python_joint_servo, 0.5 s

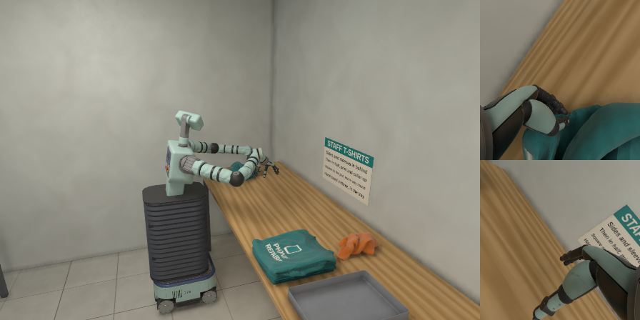R joints 70 61 -40 100 83 -87 63, 618 -221 182, 8 2 -100, 98 19 8, 81, tips 13 -11 103, 18 89 104, 4 89 106. L joints 74 44 -55 61 90 -79 41, 664 230 26, -25 5 -97, -95 20 26, 3, tips 14 -35 102, 17 -49 104, 3 -50 103. Torso joints 194. Base. Camera -184 -2130 960, 28 91 -31, 95 -30 -1
right.servo_j([1.215, 1.073, -0.699, 1.739, 1.456, -1.520, 1.108])
right.gripper.move(0.081)
right.move_thumb(0.013, -0.011, 0.103)
right.move_index(0.018, 0.089, 0.104)
right.move_middle(0.004, 0.089, 0.106)
left.servo_j([1.294, 0.773, -0.967, 1.061, 1.563, -1.380, 0.711])
left.gripper.move(0.003)
left.move_thumb(0.014, -0.035, 0.102)
left.move_index(0.017, -0.049, 0.104)
left.move_middle(0.003, -0.050, 0.103)
torso.move(0.194)
base.move(0.000, 0.000, 0.000)

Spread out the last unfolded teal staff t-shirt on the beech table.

right.move_index(0.018, 0.089, 0.105)
left.servo_j([1.289, 0.778, -0.967, 1.073, 1.561, -1.380, 0.718])
left.gripper.move(0.000)
left.move_thumb(0.015, -0.050, 0.096)
left.move_index(0.017, -0.037, 0.100)
left.move_middle(0.003, -0.045, 0.102)
